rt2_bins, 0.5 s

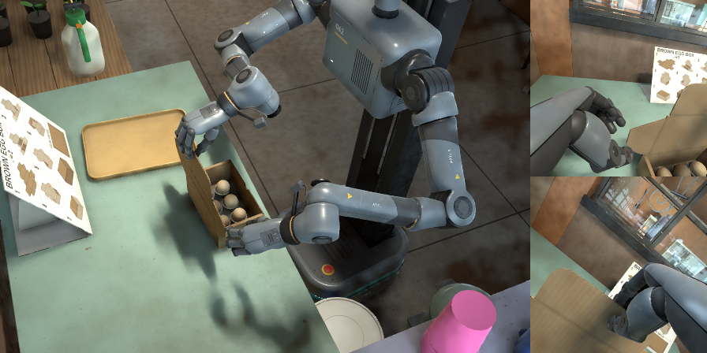R 613 30 1048, 35 -3 -94, 93 -6 35, 4, tips 17 33 124, 24 54 125, 6 52 125, -13 54 122. L 589 247 982, 4 -72 -70, -100 -5 0, 31, tips 17 -23 124, 26 -71 125, 6 -70 124, -15 -71 121. Base. Camera 962 914 2080, -35 -54 -76, -87 49 4

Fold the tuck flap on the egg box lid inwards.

0 128 128 128 128 128 128 255 129 141 125 128 126 126 128 127 126 128 126 127 128 128 128 128 128 128 173 128 128 128 128 128 128 128 128 128 128 128 128 128 128 128
